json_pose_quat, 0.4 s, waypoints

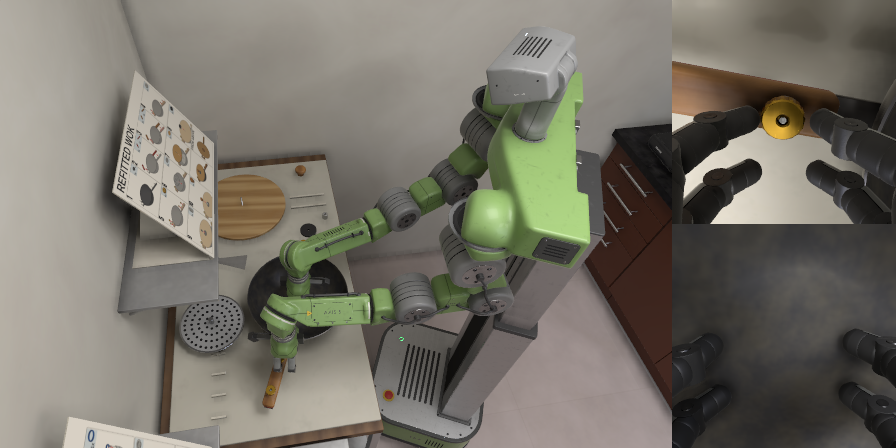R 491 148 31, 1 1 -100, -28 96 1, 70, tips 18 -43 146, 18 43 147, -18 43 147, -18 -43 147. L 450 356 102, 0 0 -100, 26 -97 0, 29, tips 18 23 146, 18 -22 147, -18 -22 146, -18 23 147. Base. Camera 200 825 1327, 16 -61 -78, -96 -29 2
{"right": {"position": [0.491, 0.148, 0.031], "rotation": [0.005, -0.141, 0.990, 0.004], "gripper": 0.070, "thumb": [0.018, -0.043, 0.146], "index": [0.018, 0.043, 0.147], "middle": [-0.018, 0.043, 0.147], "ring": [-0.018, -0.043, 0.147]}, "left": {"position": [0.450, 0.356, 0.102], "rotation": [0.001, -0.991, -0.131, 0.000], "gripper": 0.029, "thumb": [0.018, 0.023, 0.146], "index": [0.018, -0.022, 0.147], "middle": [-0.018, -0.022, 0.146], "ring": [-0.018, 0.023, 0.147]}, "base": [0.000, 0.000, 0.000]}

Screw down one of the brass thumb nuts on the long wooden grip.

{"right": {"position": [0.487, 0.146, 0.018], "rotation": [-0.002, -0.138, 0.990, 0.000], "gripper": 0.068, "thumb": [0.018, -0.043, 0.147], "index": [0.018, 0.041, 0.148], "middle": [-0.018, 0.043, 0.146], "ring": [-0.018, -0.037, 0.148]}, "left": {"position": [0.455, 0.349, 0.101], "rotation": [0.000, -0.934, -0.358, 0.000], "gripper": 0.007, "thumb": [0.018, 0.015, 0.145], "index": [0.018, -0.009, 0.143], "middle": [-0.018, -0.010, 0.143], "ring": [-0.018, 0.010, 0.144]}, "base": [0.000, -0.001, 0.000]}
